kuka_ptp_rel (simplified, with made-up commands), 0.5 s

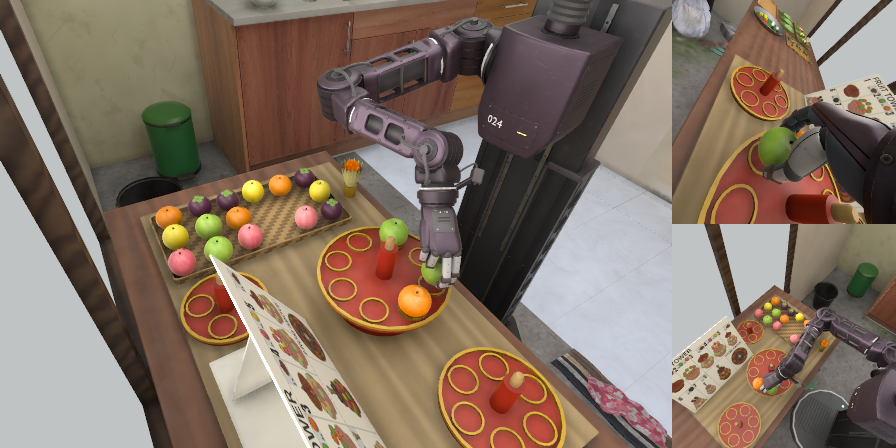R joints 77 21 -86 113 56 -65 40, 433 101 130, 0 0 -100, 58 82 0, 49, tips 12 8 105, 20 70 105, 5 70 105, -8 35 48, -18 35 44. Torso joints 648. Base. Camera 903 325 659, -51 -53 -67, -75 66 6

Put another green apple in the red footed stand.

PTP_REL {A1 -1.25, A2 0.25, A3 -0.57, A4 -0.19, A5 -1.38, A6 0.72, A7 -0.14}
GRIP(34.9)
